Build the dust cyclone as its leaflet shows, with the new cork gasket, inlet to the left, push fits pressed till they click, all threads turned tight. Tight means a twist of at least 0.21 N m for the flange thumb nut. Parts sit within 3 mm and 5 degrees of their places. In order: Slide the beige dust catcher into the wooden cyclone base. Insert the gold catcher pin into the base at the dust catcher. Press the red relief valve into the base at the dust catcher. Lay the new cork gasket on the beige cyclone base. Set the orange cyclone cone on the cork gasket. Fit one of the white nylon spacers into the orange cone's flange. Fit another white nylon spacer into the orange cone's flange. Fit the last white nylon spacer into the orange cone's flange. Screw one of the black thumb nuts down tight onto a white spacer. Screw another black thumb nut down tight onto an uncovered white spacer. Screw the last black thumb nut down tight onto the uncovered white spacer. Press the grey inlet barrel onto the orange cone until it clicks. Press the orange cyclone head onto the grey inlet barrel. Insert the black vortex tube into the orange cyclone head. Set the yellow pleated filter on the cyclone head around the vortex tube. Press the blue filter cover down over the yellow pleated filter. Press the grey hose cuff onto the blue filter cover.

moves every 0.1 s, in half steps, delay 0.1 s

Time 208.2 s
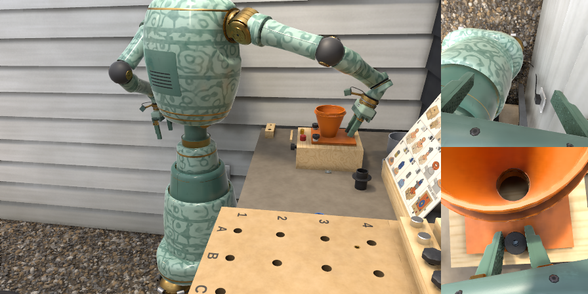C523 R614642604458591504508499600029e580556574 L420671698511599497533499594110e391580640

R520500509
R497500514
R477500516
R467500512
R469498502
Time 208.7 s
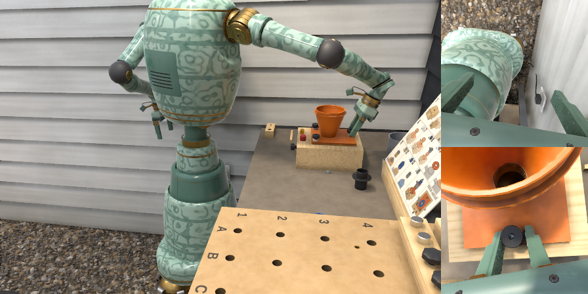C523 R613642605458591503508501600029e580557574 L421671697511599497533499594110e391580641

R482498492
R500500486
R520500486
R534500490
R530500499
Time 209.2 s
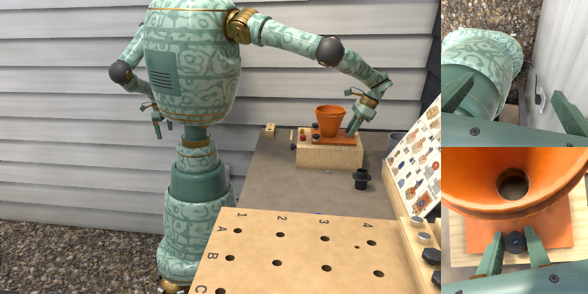C523 R614642604458591504508500600029e580557574 L420671698511599497533499594110e391580640

R518498508
R497498514
R478500515
R466500510
R465500503
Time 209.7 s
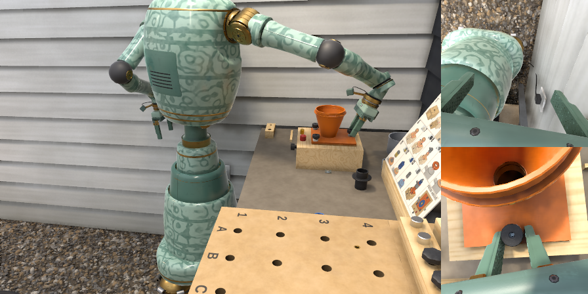C523 R614642604458591502508501600029e581558576 L421671697511599497533499594110e391580641

R482500492
R502498487
R520498486
R533498488
R530498499
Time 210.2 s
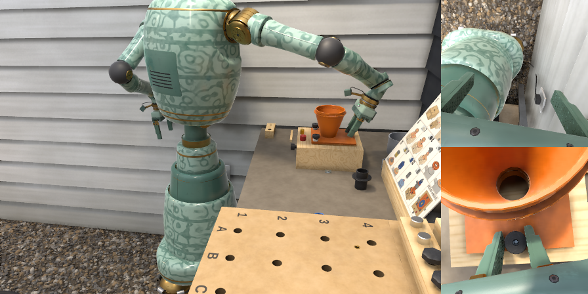C523 R615642604458591504508499600029e580558575 L420671698511599497533499594110e391580641

R520498509
R497500514
R478500515
R466500510
R466498505
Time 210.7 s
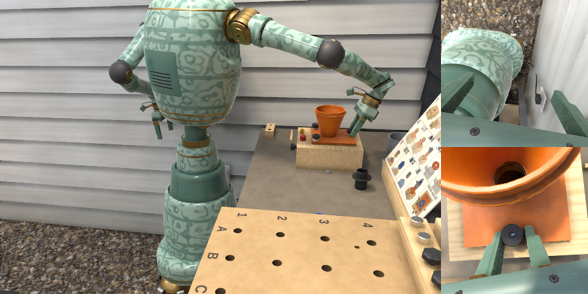C523 R613642605459591503508501600029e580557574 L421671697511599497533499594110e391580641

R480498494
R500498486
R520500486
R533500491
R530500499
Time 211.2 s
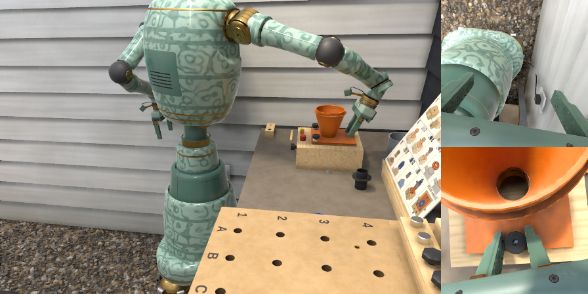C523 R614642604458591504508499600029e580557574 L420671698511599497533499594110e391580640

R518498508
R497498514
R478498518
R467500512
R467500503
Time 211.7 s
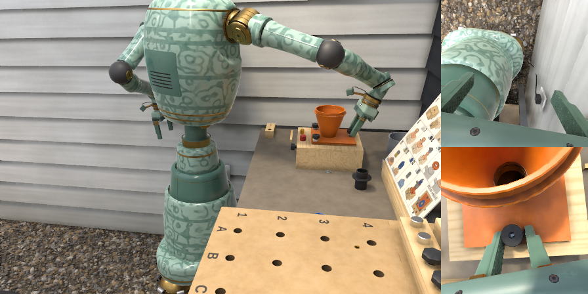C523 R614642605458591502508501600029e581559576 L421671697511599497533499594110e391580641

R480500494
R499500487
R520498486
R531498490
R530498499
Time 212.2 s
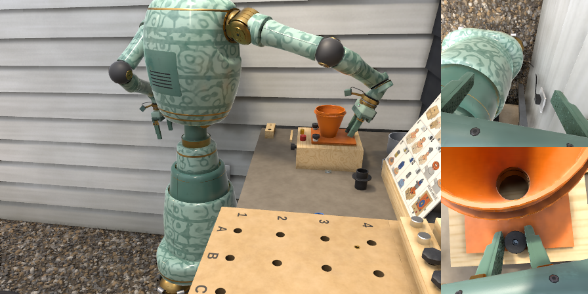C523 R615642604458591504508500600029e580558575 L420671698511599497533499594110e391580641

R521498508
R511498509
R503500506
hold
R500500503500500500500
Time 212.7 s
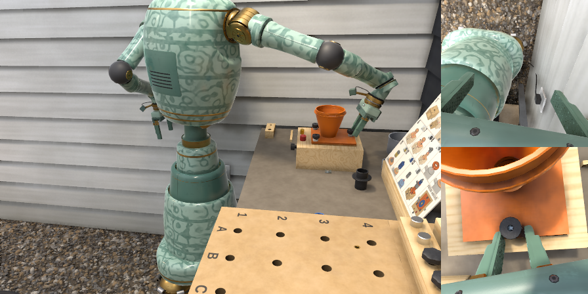C523 R617642604458591503508500600029e581560578 L421671697511599497533499594110e391580641

hold
hold
R487500510
R474500513
R464500512
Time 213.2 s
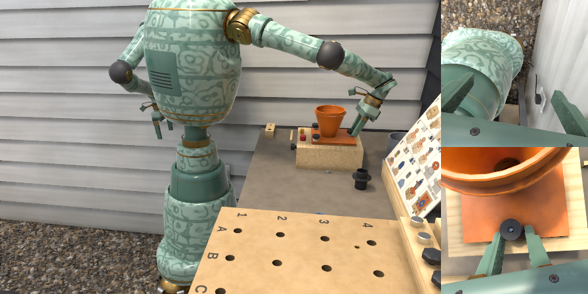C523 R616642604458591502508501600029e581560577 L421671697511599497533499594110e391580641

R464498506
R480498494
R500498486
R520500486
R533500491
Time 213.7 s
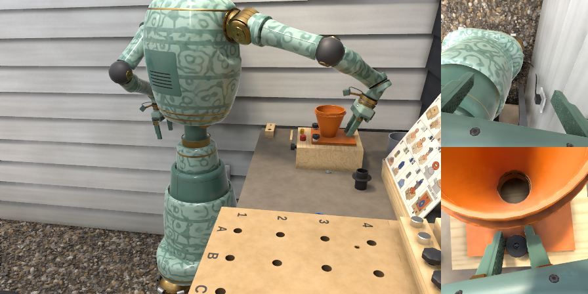C523 R612642604458591503508500600029e580556573 L420671698511599497533499594110e391580641

R530500499
R518500508
R497500517
R477498516
R466498510
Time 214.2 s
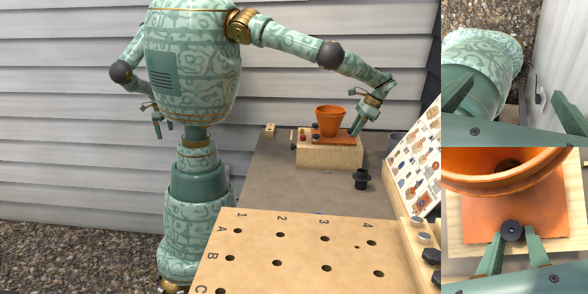C523 R616643604458591502508501600029e581560577 L421671697511599497533499594110e391580641

R467498503
R482498495
R500498486
R520500486
R533500491
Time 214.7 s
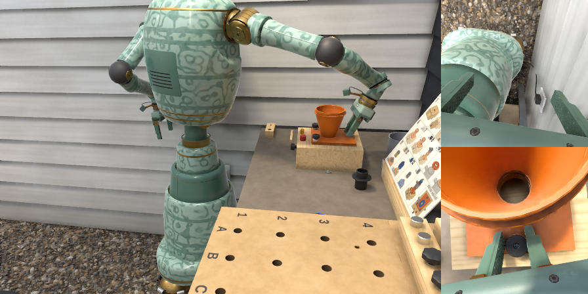C523 R612642604458591503508500600029e580556573 L420671698511599497533499594110e391580641

R531500498
R518500508
R495500515
R477498516
R467498512
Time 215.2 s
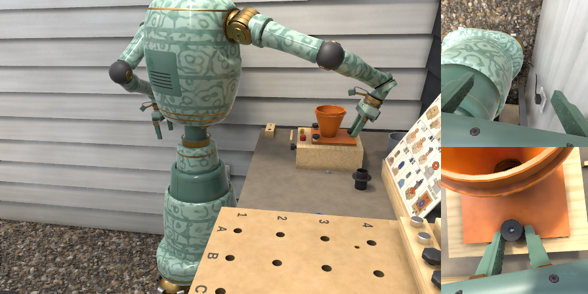C523 R616643604458591502508501600029e581560577 L421671697511599497533499594110e391580641

R467498503
R480498494
R500498486
R520500486
R533500491
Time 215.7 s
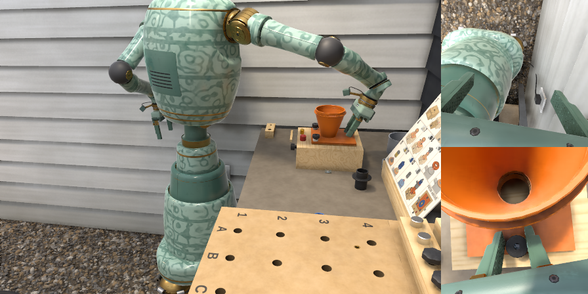C523 R612642604458591503508500600029e580556573 L420671698511599497533499594110e391580641

R531500498
R521500508
R498500516
R477500516
R466500510
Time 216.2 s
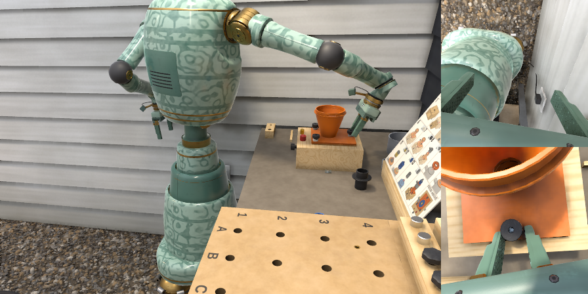C523 R615642604458591502508501600029e580559576 L421671697511599497533499594110e391580641

R467498503
R482498495
R500498486
R519500485
R533500491
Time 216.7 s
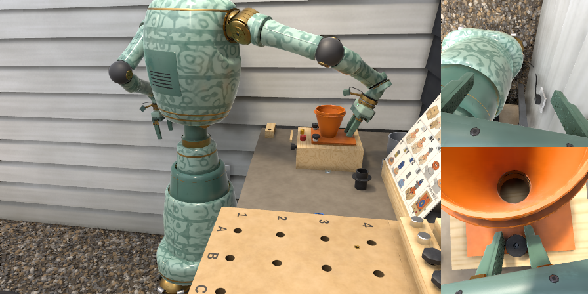C523 R612642604458591504508500600029e580556573 L420671698511599497533499594110e391580641

R531500498
R521500508
R500500514
R478500515
R479498506
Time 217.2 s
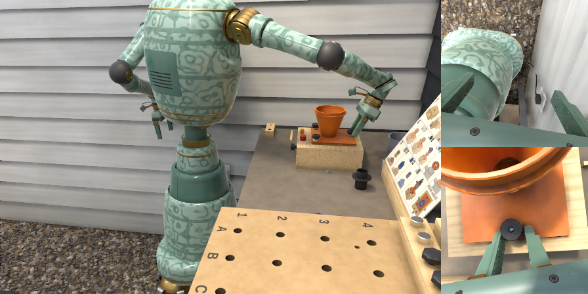C523 R617643604458591502508501600029e581560577 L421671697511599497533499594110e391580641

R487498498501498501506
R497500497501486501500
R500500497500472500500
R499500499501464499500
R499500499500462500500
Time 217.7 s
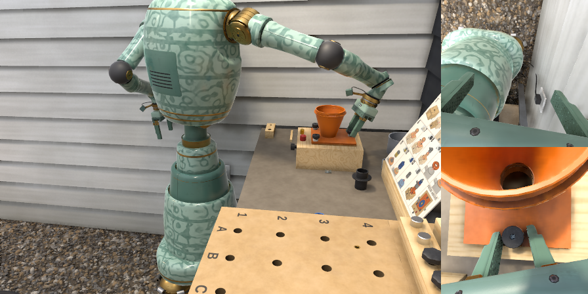C523 R615642604458591497493500600035e581560576 L421671697511599497533499594110e391580641

R499500499500462500500
R500498500500462500500
R501498499500462500500
R500500500500466500500
R499500499499480499500
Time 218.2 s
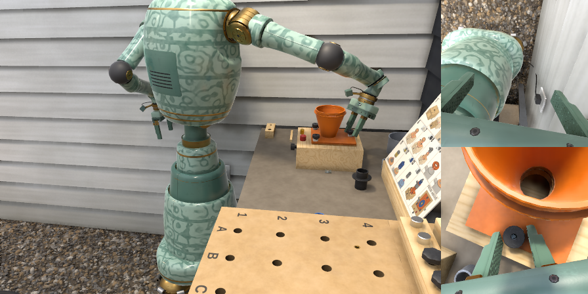C523 R615642604461590483459500591035e581561578 L421671697511599497533499594110e391580641

hold
R499500499500498500500
hold
R500498500500500500464
R500498500
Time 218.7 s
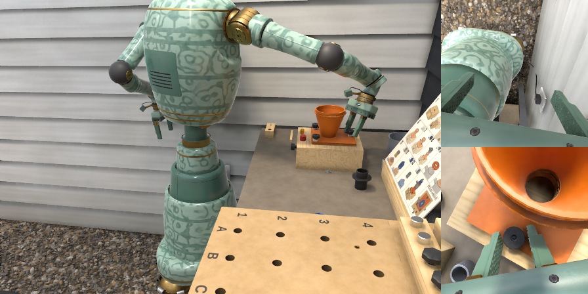C523 R614642604462591480454500589035e581561579 L421671697511599497533499594110e391580641

hold
hold
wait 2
R500500500500514500500
R500500500500528500500
R500500500500534500500
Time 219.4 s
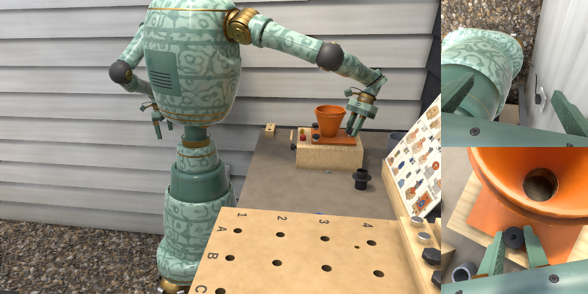C523 R614642604461591484462500593026e581561578 L421671697511599497533499594110e391580641

R500500500500534500500
R500500500500532500500
R500500500500532500500
R500500500500524500500
R500500500500518500500
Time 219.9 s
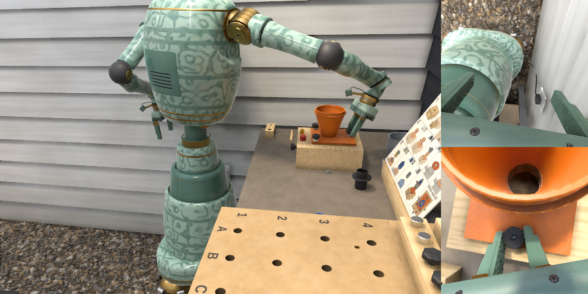C523 R614642604458591495488500599026e581560577 L421671697511599497533499594110e391580641

R500500500500514500500
R500500500500514500500
R500500500500496500500
hold
hold
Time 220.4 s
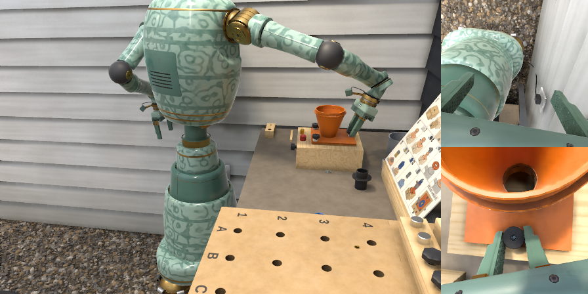C523 R614642604458591496491500600026e581560576 L421671697511599497533499594110e391580641

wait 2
R500500500501504499500
R500500500501512499500
R499500501501518501500
R499500501501518501500
R499500501501514501500
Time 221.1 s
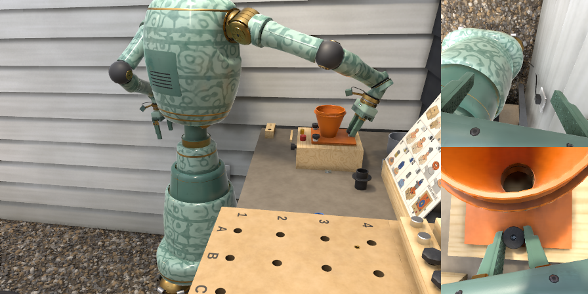C523 R614642604458591499499500600026e580559576 L421671697511599497533499594110e391580641

R500500500500508500511
hold
hold
hold
hold
hold
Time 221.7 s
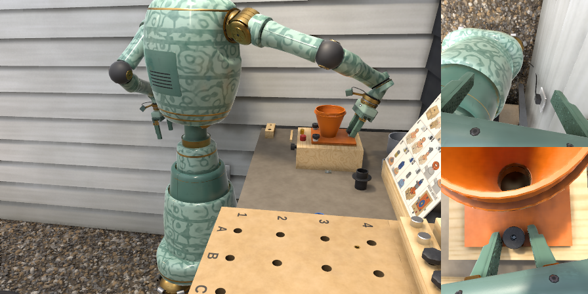C523 R614643604458591501502500600037e580559575 L421671697511599497533499594110e391580641

R516472502
R535448505500504497500
R570452516500526489500
R601468526498550480532
R618470529494564476500
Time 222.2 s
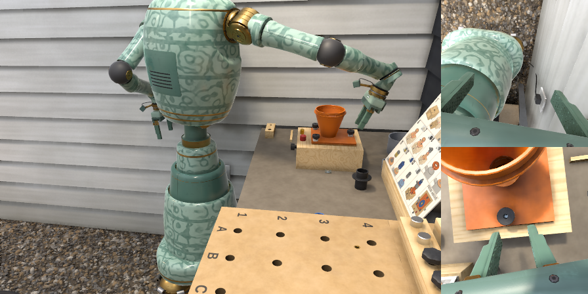C523 R625634606464593506515500599039e582558577 L420671697511599497533499594110e391580641

R618462529491566473521
R603440524488560476500
R582416517488552478500
R561392509488546481500
R542380504486540485500
